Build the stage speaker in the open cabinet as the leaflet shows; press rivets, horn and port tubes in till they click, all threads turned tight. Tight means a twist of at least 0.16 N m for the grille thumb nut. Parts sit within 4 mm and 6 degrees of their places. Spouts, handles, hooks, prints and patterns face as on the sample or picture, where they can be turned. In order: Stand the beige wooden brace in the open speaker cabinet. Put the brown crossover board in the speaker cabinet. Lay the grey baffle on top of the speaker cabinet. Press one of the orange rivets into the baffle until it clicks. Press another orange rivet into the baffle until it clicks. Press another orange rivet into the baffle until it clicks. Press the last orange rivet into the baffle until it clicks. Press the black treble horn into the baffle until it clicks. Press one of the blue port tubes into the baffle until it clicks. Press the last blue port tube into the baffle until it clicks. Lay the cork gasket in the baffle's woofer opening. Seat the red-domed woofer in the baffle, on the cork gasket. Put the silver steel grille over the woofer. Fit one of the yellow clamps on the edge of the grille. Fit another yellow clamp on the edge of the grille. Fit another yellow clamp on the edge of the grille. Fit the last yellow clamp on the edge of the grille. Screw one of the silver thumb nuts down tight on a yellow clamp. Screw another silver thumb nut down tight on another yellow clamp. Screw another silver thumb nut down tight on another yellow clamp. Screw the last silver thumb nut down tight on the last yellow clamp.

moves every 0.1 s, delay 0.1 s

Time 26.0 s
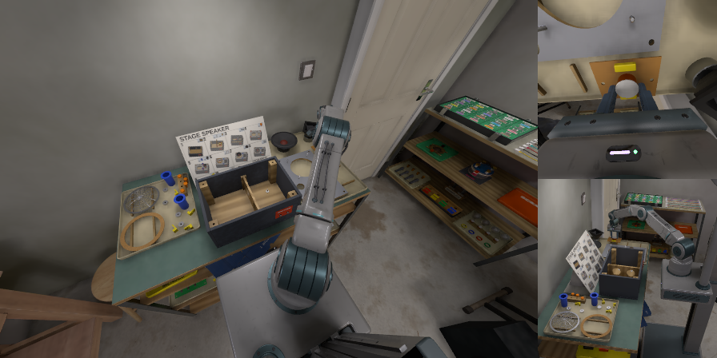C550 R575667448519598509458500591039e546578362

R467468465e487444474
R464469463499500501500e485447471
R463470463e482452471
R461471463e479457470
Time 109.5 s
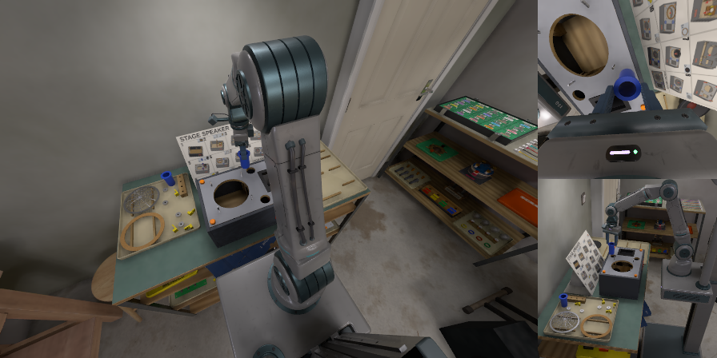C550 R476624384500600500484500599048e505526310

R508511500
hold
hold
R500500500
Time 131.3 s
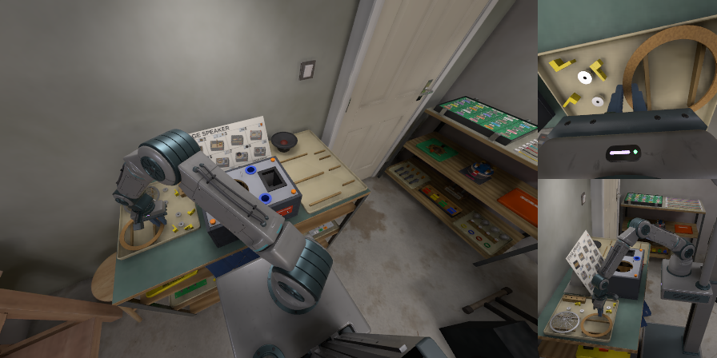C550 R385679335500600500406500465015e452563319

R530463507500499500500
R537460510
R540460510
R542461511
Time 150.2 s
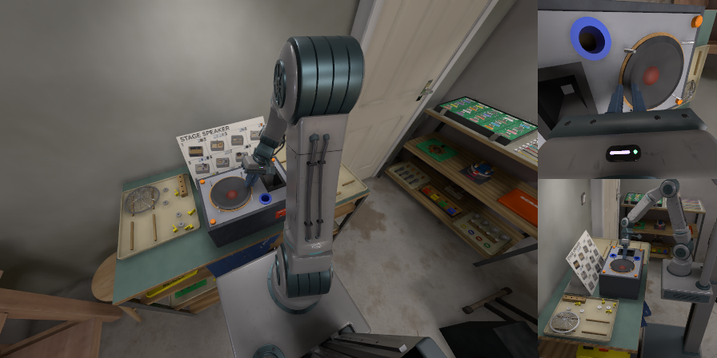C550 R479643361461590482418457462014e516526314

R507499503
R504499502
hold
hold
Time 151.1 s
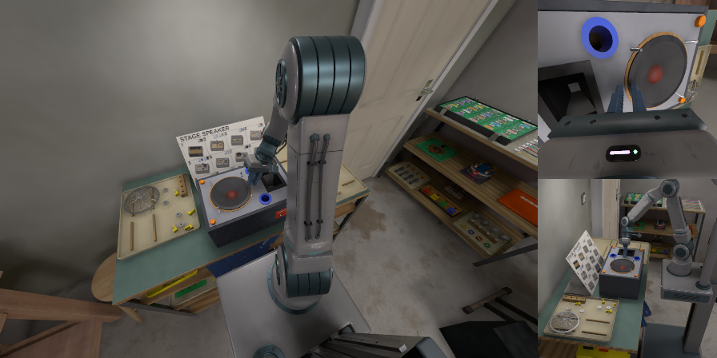C550 R481642362461590482418457462014e517526313

R496484500504497499540
R489483499508494498540
R483484498511492497540
R476488498513490497530
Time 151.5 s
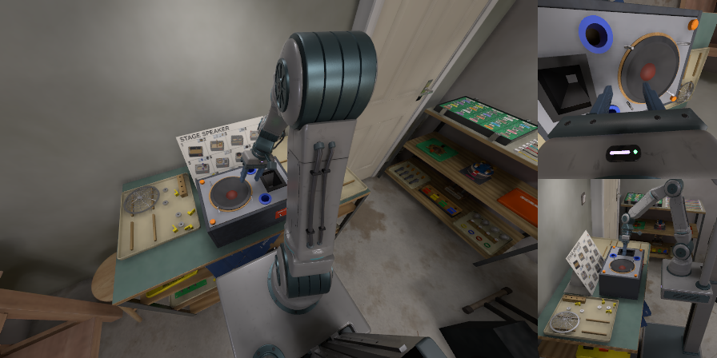C550 R478635362464593489420464452067e516523305

R471490498515488497500
R468492498516487496500
R466492497516487496500
R463494498515488496500
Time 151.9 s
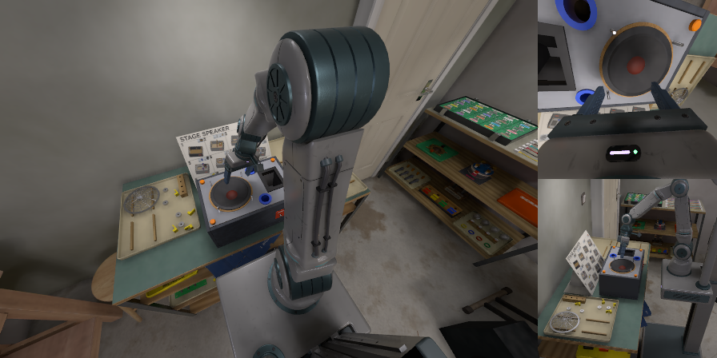C550 R465632361470595503429480433084e514521297

R461495499516488496500
R459497499516488495500
R457498498516487496500
R455500499515487496500
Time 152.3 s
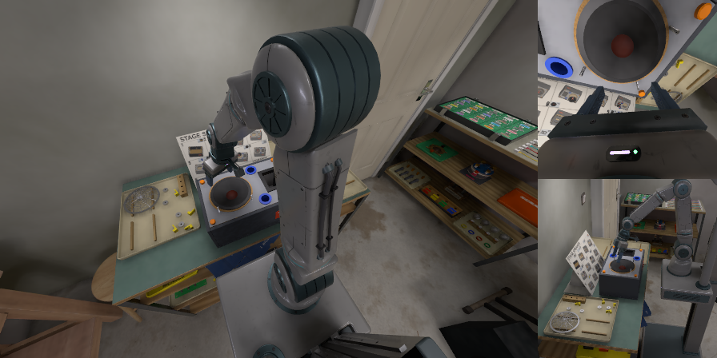C550 R448630360474594520441501419084e510521296

R453501500516487496500
R451502500516487496500
R451504499516487496500
R451507499516487496500
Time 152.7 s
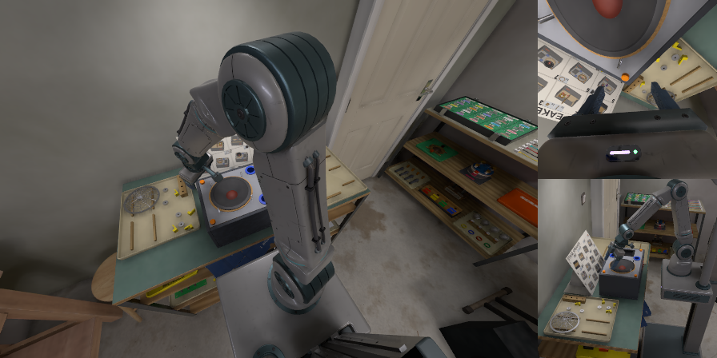C550 R429631359474590535458522412084e500524298

R450509499516487496500
R449510499516487496500
R450512500516487497500
R451514500516487497500
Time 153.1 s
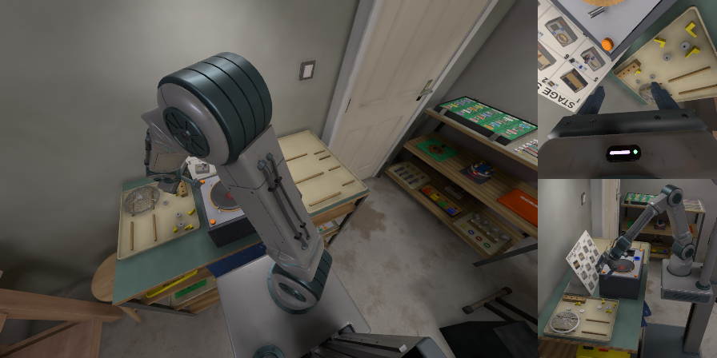C550 R408636358471582549475543413084e482529296

R451516499516487496500
R452517499516487496500
R454519499516487497500
R456521499517487497500e456532482
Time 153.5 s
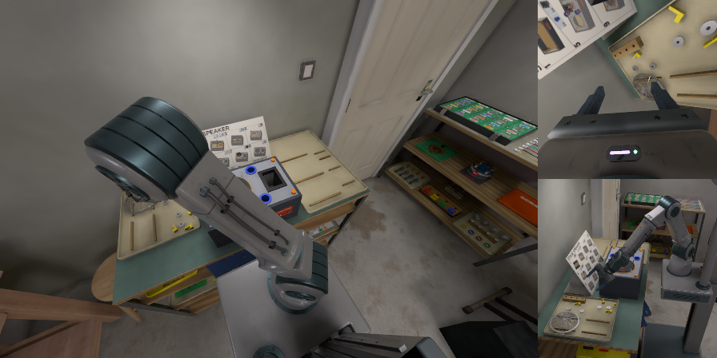C550 R389643357464571560493562422084e463540288

R457523498517488496500e460534488
R460525498516488496500e464535493
R463527498516488496500
R466529497517488497500
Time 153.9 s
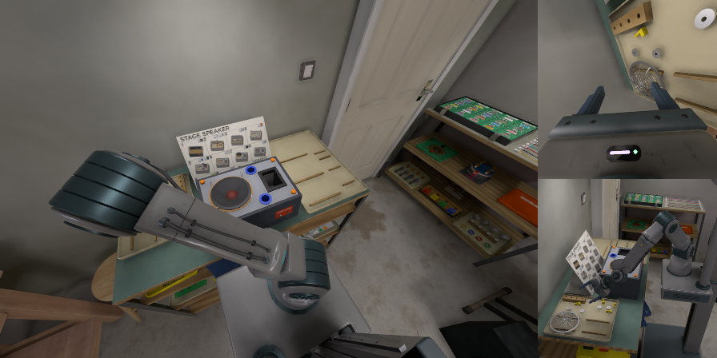C550 R372654355457559568509578439084e447554284

R468530496517488497500
R472529496516489496500
R476526497514490496500
R483520497511493497500
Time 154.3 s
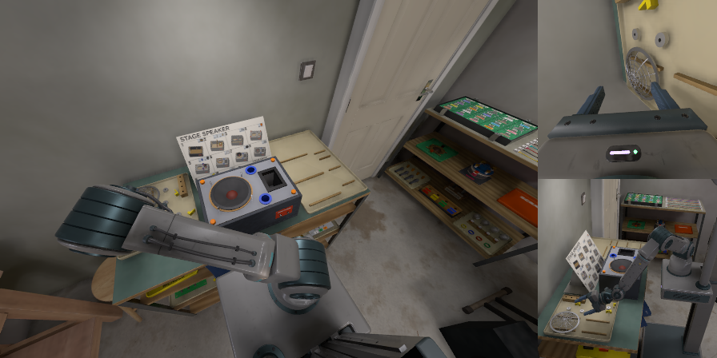C550 R360666353448545572522589460084e437570282

R490514498507495499500
R496506499504497500500
hold
R500500501
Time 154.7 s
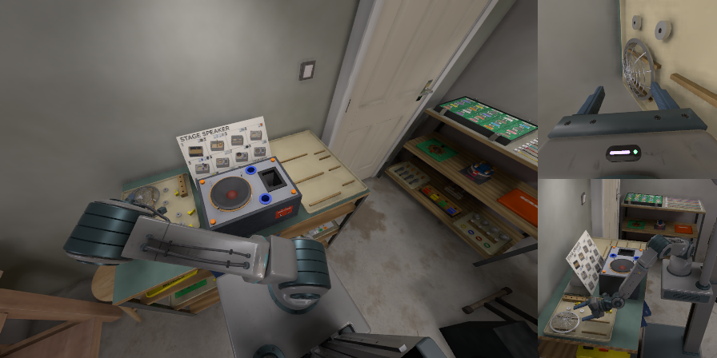C550 R357669353445541573524591467084e434575282

hold
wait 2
R501506502
R501511503499499500500e497508502
R500513503499498500500
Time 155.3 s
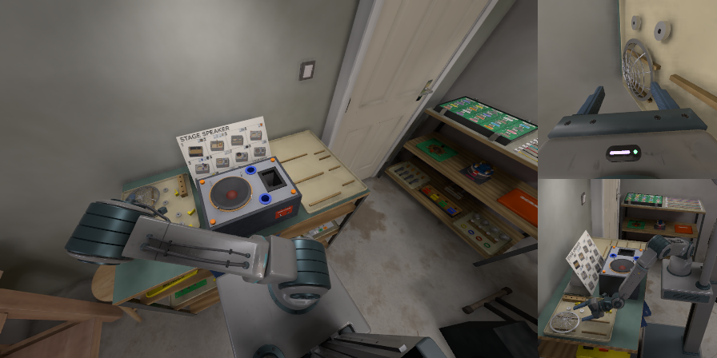C550 R357672353445541573525591467084e433577283

R499509503
R498506503
R497504503
R497502503
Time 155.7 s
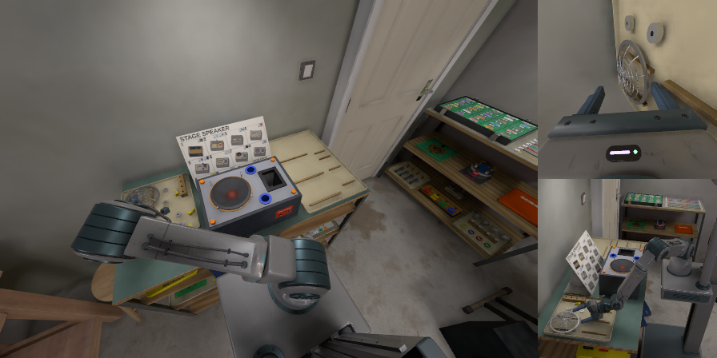C550 R356674355444541572525591467084e433579284

R498500504
R498499504
R498500503
hold
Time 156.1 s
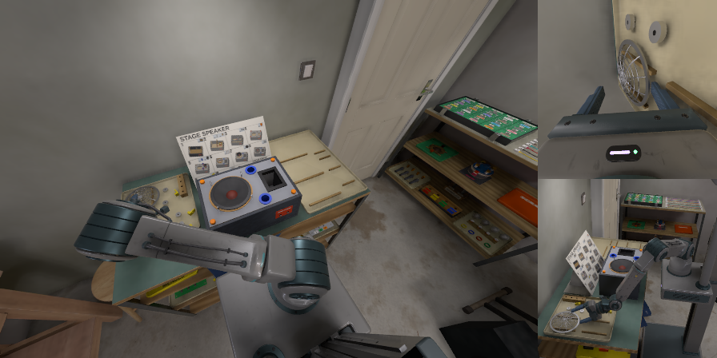C550 R355675356444541572525591467084e432580285

R500500501
R500499501500500500493
hold
R500500500500500500493
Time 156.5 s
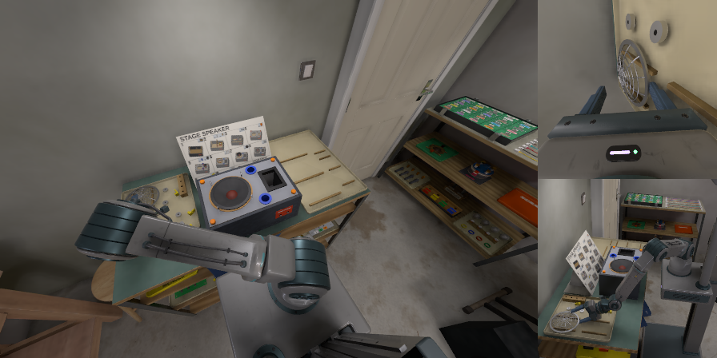C550 R355675356444541572525591467077e432580285

R500500500
R500500500500500500493
hold
R500500500500500500493
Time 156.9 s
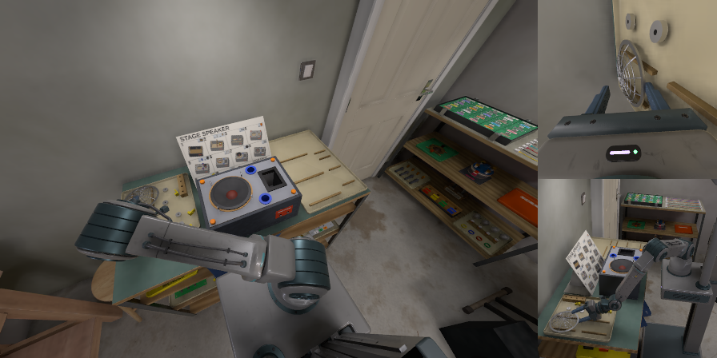C550 R355675356444541572525591467064e432580285

hold
R500500500500500500493
hold
R500499500500500500493
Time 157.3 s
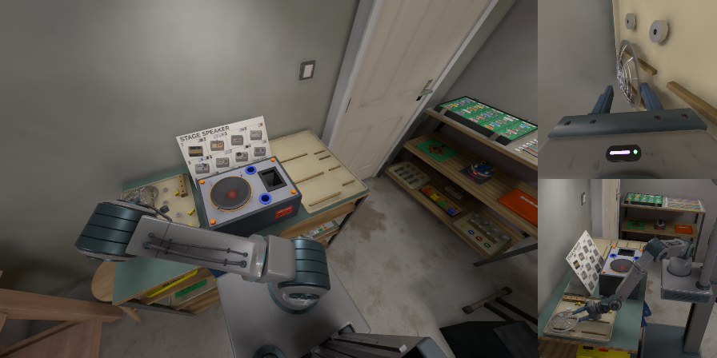C550 R355675356444542572525591467050e432580285

hold
R501500500500500500493
hold
R500500500500500500493
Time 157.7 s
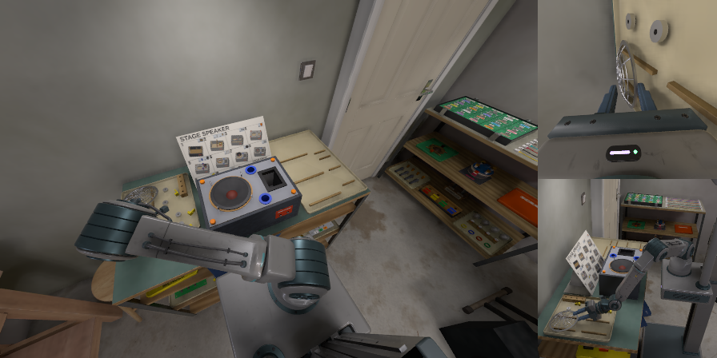C550 R355675356444542572525591467036e432580285

hold
R500500501500500500493
hold
R501500500500500500493
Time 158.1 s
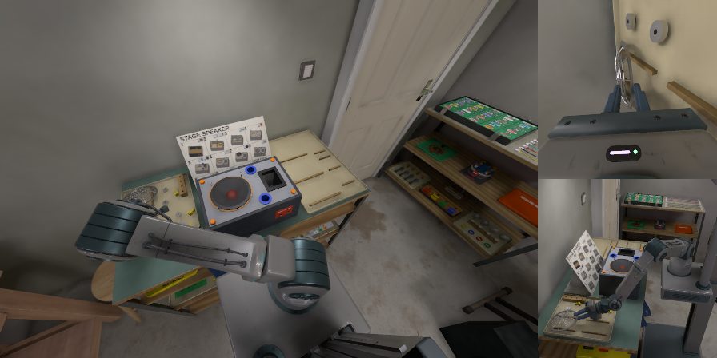C550 R355675356444542572525591467022e432580285

hold
R500499500500500500494
hold
R500500500500500500497
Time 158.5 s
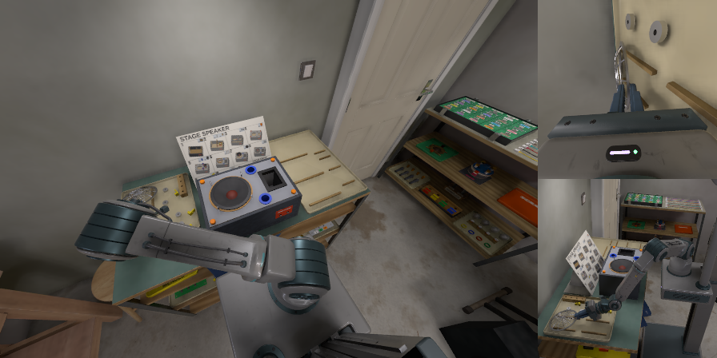C550 R355674356444542572525591467009e432580285

R500500500
hold
hold
R500500500503500502497
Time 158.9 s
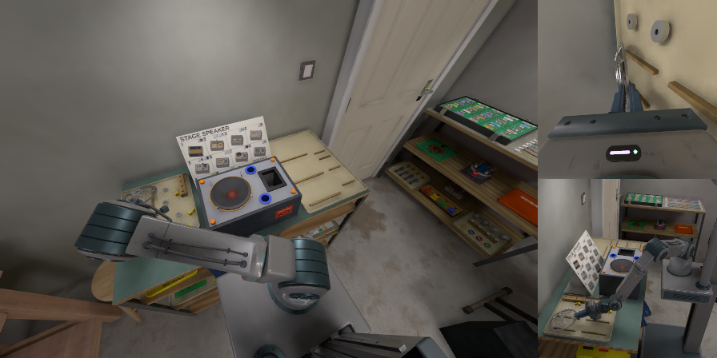C550 R355674356444540572524591467007e432580285

R501497499506500504500
R501493498507500504504
R502485498506499503500
R501478498503499502504
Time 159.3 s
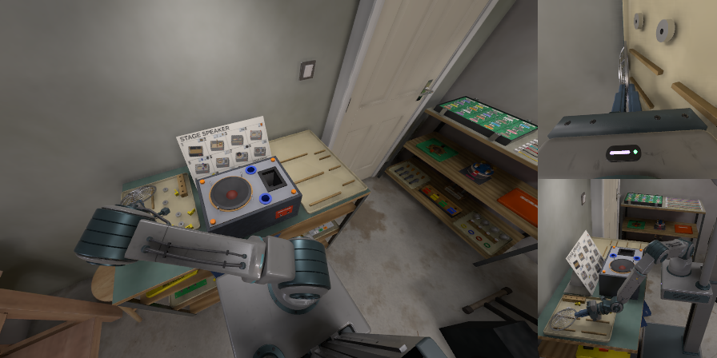C550 R356670356441530575518595476004e432581283

R501476500
R500479500e505487494
R500486500e503492494
R500493500501501501500e501497497
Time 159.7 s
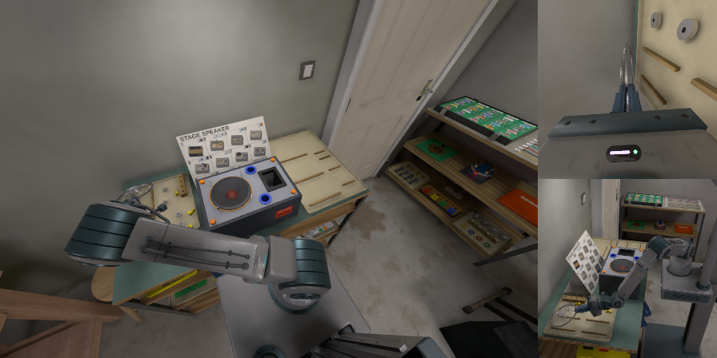C550 R355662356441529575517596477004e434575281

hold
hold
hold
hold
R503496500500501500500
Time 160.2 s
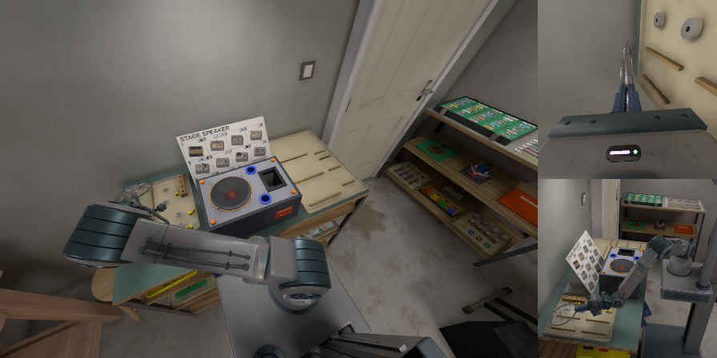C550 R356662356441528576516596477004e434575281

R508492499500503499500
R518485499499507499500
R527478499498511499500
R538471499497515499500
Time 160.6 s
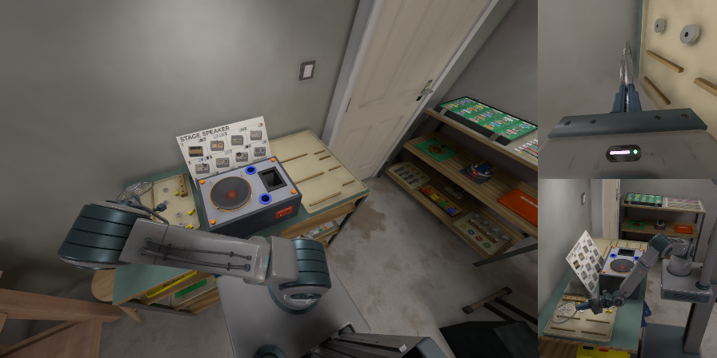C550 R361658356447529579516596475004e437569279

R545468498497518499500
R549467498498520499500
R550468498498520499500
R550469498497520499500
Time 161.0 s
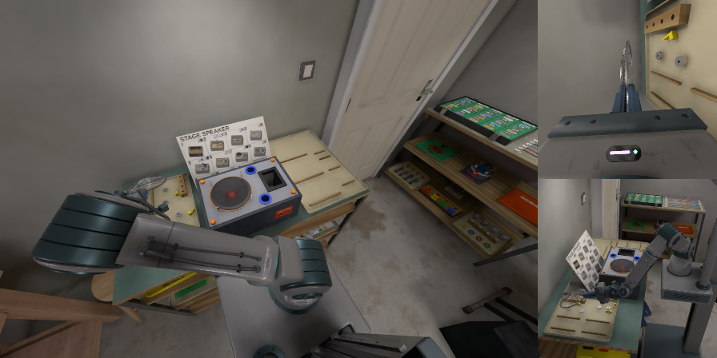C550 R378645355468534589511594468004e446555275

R550470498497520499500
R550472497497520499500
R549474497497521499500
R548474497497521500500
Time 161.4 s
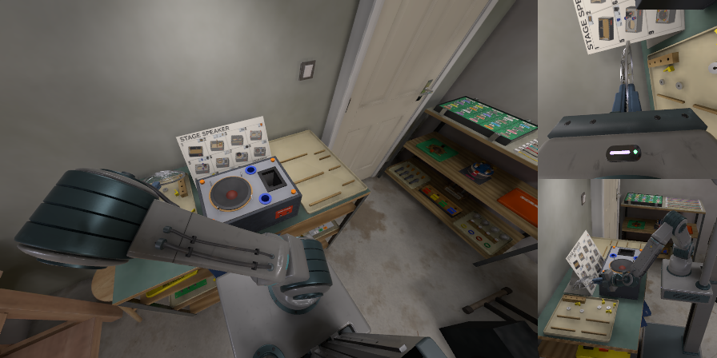C550 R398634354493538592502592462004e456544275

R548476497497520500500
R547477496497520500500
R546479496497520500500
R544480496497521501500
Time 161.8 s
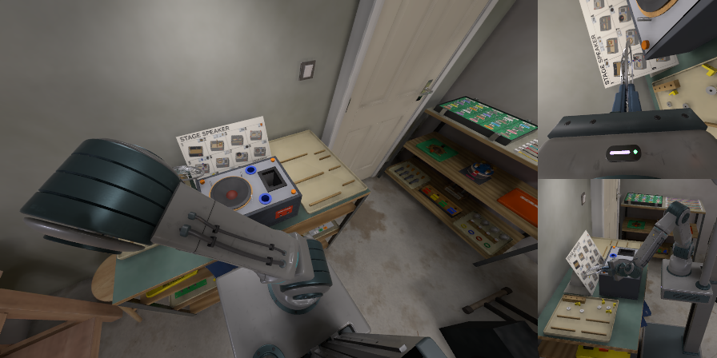C550 R417624353518542589491591458004e465537277

R543482495497521501500
R542483495497521501500
R541484494498520501500
R538486494498520501500
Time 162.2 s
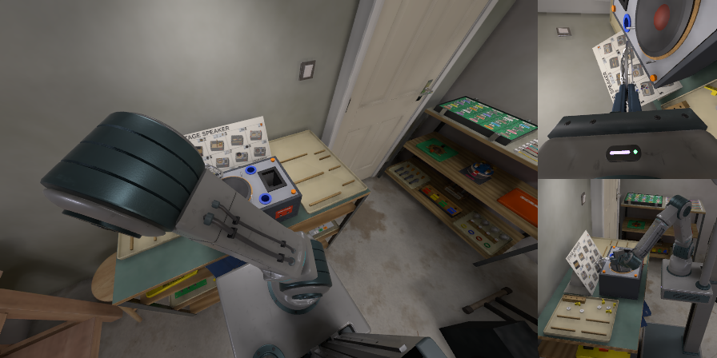C550 R434617351542547578478588459004e473532279

R537488493498520501500
R534491493498519501500
R530494493499517501500
R523500495499514501500
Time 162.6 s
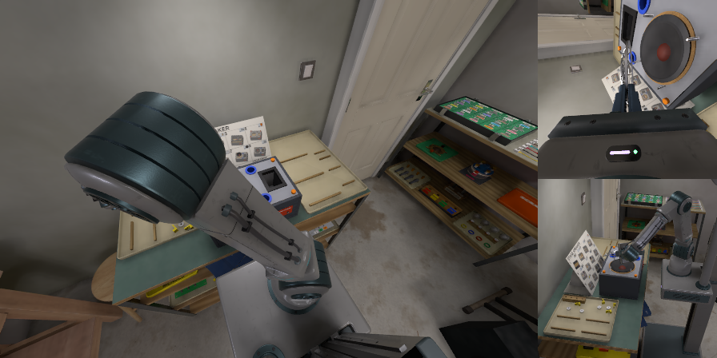C550 R449613348560550563466587463004e477530281

R515505496499510500500
R508507498500505500500
R504507499500502500500
hold
